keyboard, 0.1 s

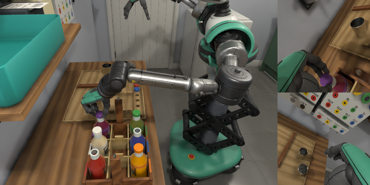R -10 270 1047, 0 100 0, -99 0 17, 96, tips 15 -12 123, 21 106 124, 4 106 125, -13 107 122, -28 104 102. L -142 469 524, 1 100 0, 89 0 -45, 21, tips 15 -29 124, 24 -65 125, 6 -65 125, -10 -41 57, -21 -40 52. Base. Camera 641, 0 58 81, 100 0 0

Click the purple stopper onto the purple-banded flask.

L> f3 x15 thumb 1 -3 -2 index 0 2 -1 middle 0 1 0 ring 0 -1 -1 little 0 -1 -1
